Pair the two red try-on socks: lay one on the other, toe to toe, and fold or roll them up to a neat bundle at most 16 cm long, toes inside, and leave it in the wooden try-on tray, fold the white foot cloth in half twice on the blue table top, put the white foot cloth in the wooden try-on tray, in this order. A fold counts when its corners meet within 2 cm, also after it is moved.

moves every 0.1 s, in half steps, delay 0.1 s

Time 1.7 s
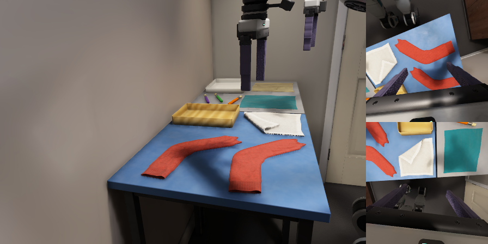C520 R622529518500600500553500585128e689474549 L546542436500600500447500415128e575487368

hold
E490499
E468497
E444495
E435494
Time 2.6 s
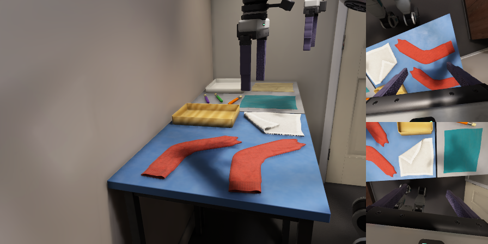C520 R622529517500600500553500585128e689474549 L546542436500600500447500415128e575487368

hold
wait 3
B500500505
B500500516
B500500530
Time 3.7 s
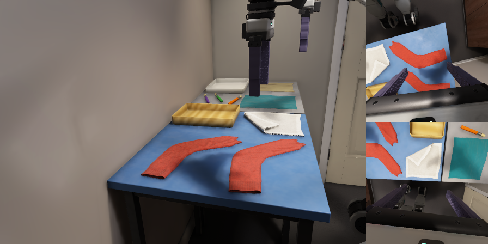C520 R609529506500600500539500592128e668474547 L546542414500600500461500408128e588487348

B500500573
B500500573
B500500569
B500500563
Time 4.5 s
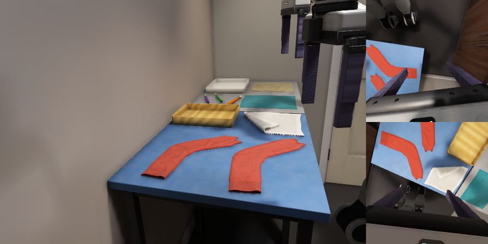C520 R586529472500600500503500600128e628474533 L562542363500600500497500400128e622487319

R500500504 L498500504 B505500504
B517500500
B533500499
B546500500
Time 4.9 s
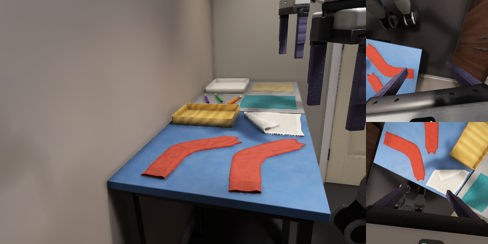C520 R582528471499600500501500600128e620474533 L558542362500600500499500400128e616487319

B552500501
B551500501
B544500501
B531500501
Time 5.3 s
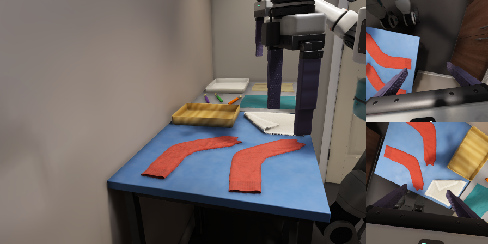C520 R559529471500600500501500600128e598474533 L536543362500600500499500400128e594487319

B514500500
B502500493
B498500478
L500498502 B498500460
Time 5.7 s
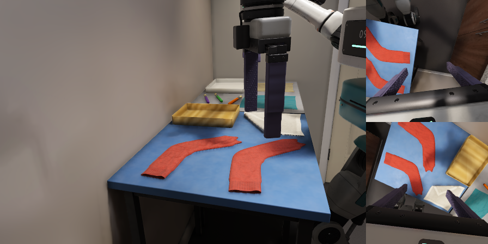C520 R555528474500600500504500600128e598474534 L529542365500600500496500400128e588487321

R498502504 L496502504 B500500446
B501500439
B501500437
L500500500 B500500441
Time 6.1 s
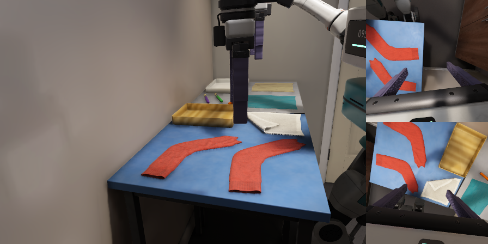C520 R563529489500600500519500598128e617474543 L520542386500600500481500402128e570487334

B500500451
B500500466
L499500498 B500500484
R497500497 L501500496
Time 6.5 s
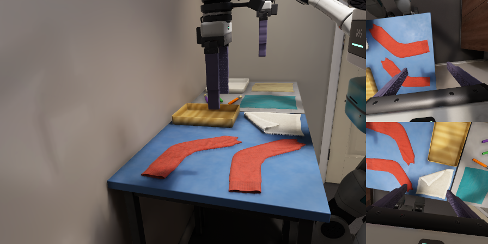C520 R572529501500600500532500595128e630474547 L516542404500600500468500405128e560487345

L500500496
L499500498
hold
hold
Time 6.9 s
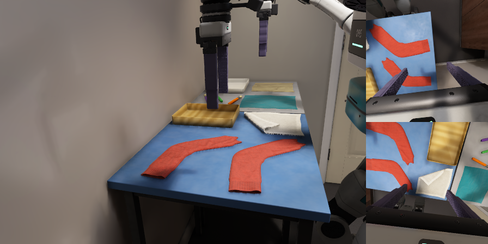C520 R571529500500600500531500595128e629474546 L516542403500600500469500405128e560487344

hold
R490516489500496500460 L489512504500488500460
R475532477502492499460 L476524511503474501460
R459552464504486499460 L460540519503460501460
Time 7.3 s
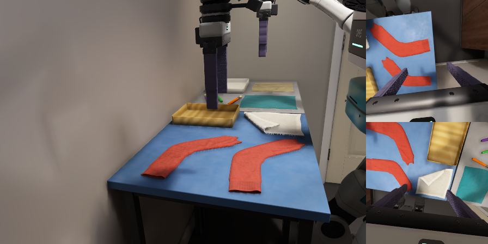C520 R570531499500600500530500596128e626475545 L514544404500600500474500403128e559488345

R448566453504482500500 L450552525503448503460
R442576447504480500460 L445560529505440502460
R438580442504480500460e429522447 L441562530505436502460
R435584441504480500460e431526440 L438562529505434502460
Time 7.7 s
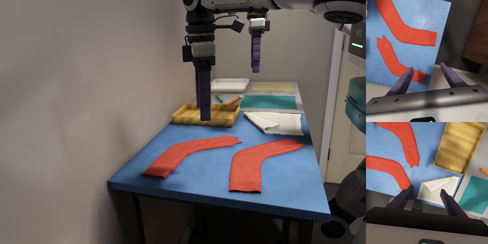C520 R558546489501600504517496599070e611479535 L504555410498600503515503401088e554492353

R435584441503478503476 L438564529506434504460
R435584441503478503500 L437564532506434504476
R435584441504478500500 L439564531506434504500
R436586443504478500500 L442568528506434504500
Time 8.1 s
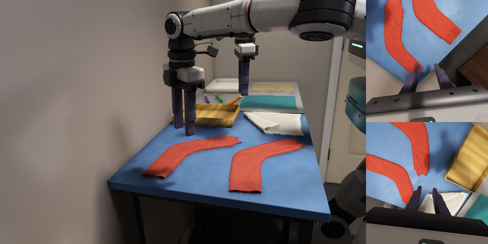C520 R545564475500600507500493600036e596489520 L490569416495600505560507421048e550500365

R441588445505480502500 L446572527504436505500
R452586456503484503500 L457570522503448503500
R462582467501488502500 L468566516503462503500
R476566481501492502500 L482552509503480501500
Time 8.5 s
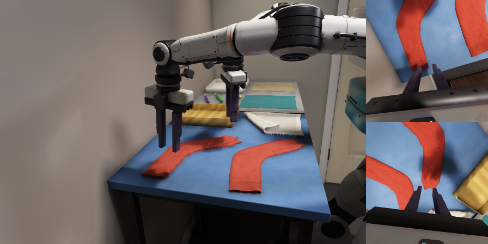C520 R533583465499599510487490599036e588502506 L480585421492600504588509453036e547510377

R491548493 L493538505501494502500
R497524499 L499518503
hold
hold
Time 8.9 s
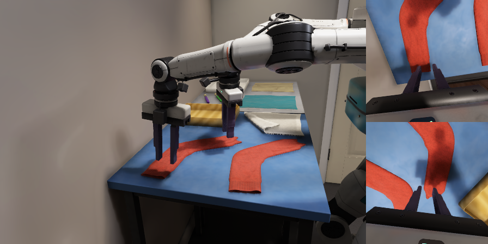C520 R531591463499599510484490598036e587506504 L478591422490599504590510458036e547513379

hold
R498522501e498506494 L499522498
R498542501 L499542496
R500548500 L499548498
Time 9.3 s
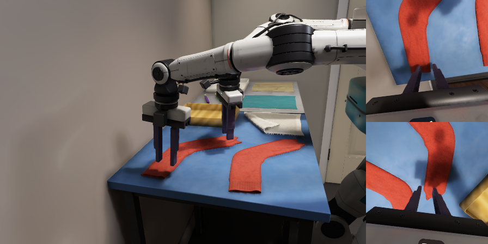C520 R531596463499599510484490598036e586508503 L478596422491599504590510458036e547515379

R500540500 L499540498500498500500
R500530500 L502530499
R499520498 L500520500
R499510498 L500510500
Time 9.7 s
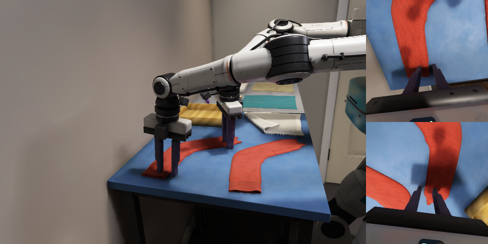C520 R531602463498599510484489598035e586512503 L478602422490599504591511459036e547519380

hold
hold
R500506500500500500465 L500506500500500500464
hold
hold
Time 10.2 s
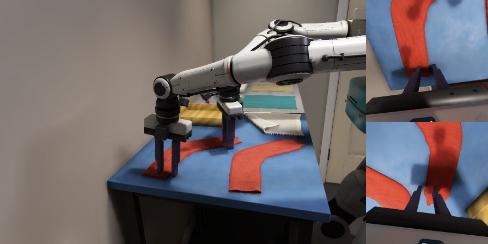C520 R531603462498600510484490598019e586512503 L479603421491599504591510459015e547519380

hold
hold
hold
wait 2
R510486503 L510484498e498476484
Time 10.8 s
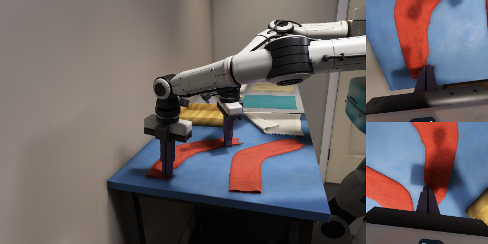C520 R531603463498599510485490598002e586512503 L478603422490599504591511459002e547519380

R523464504 L525464497e501456461
R541444506 L547444493e504440437
R557436509500496500500 L567436490501496497500e510434428
R564432510500494500500 L575432489501494497500
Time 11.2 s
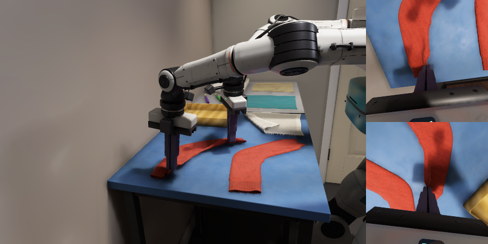C520 R537594464497599510484489598002e589502510 L485594421490599504591511459002e548507368

R568436511499494498500 L579438490499492498500
R570438510501494497500 L579438490499492498500
R573440511501492497500 L579440490499492498500
R575448506499492498500e533452532 L582444486499492498500
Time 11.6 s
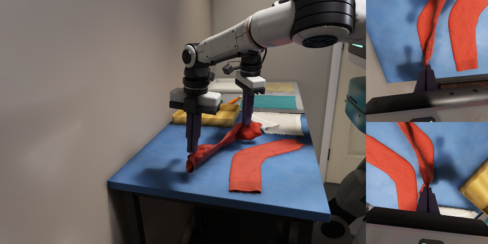C520 R552580466497599510479489597002e595491520 L502580419489599504593511465002e553495355

R578462499501492497500e528460524 L585456481499492498500
R574498481501494497500e511484507 L582488469499492498500
R567534467501494497500e492506490 L576522459501492497500
R557558459499492498500e480516475 L564552455500492496500
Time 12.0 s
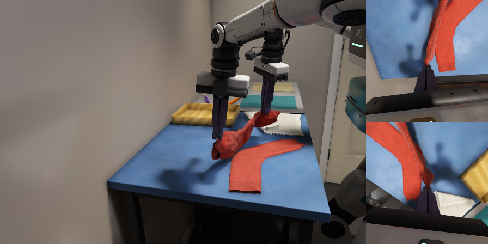C520 R570578463497599510473489596002e598487522 L522576412489599504595511471002e559492343

R550566458499492498500e475522467 L554568455499492498500
R546570457e472528459 L550574456e514540457
R542568459 L546572457e515550454
R535558463 L539562462499498498500e514544463
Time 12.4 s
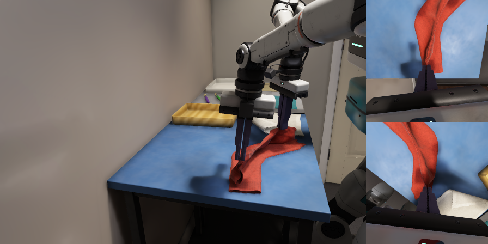C520 R579591455497599510470489595002e592492514 L532589404490599503596511474002e562500333

R530546472498498501500 L532550471e512540470
R521532482 L522534479e511532477
R514520486 L514522486
R506510493 L506512493
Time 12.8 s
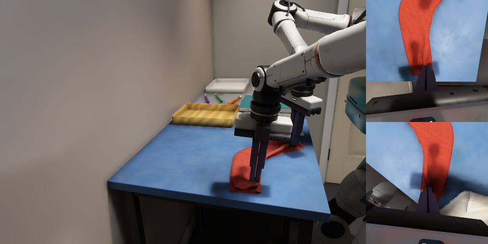C520 R585600449497599510470490595002e590496508 L539599397490600503596510475002e565506328

R502504499
hold
hold
hold
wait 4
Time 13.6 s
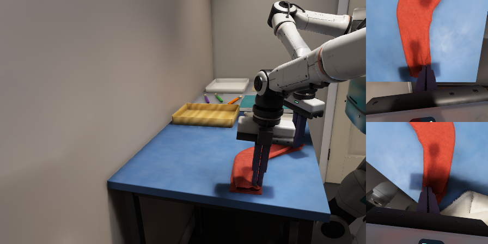C520 R585600449497599510470490595002e590496508 L539600397491600503596510475002e565506328

hold
R500500500500500500524 L500500500500500500524
hold
hold
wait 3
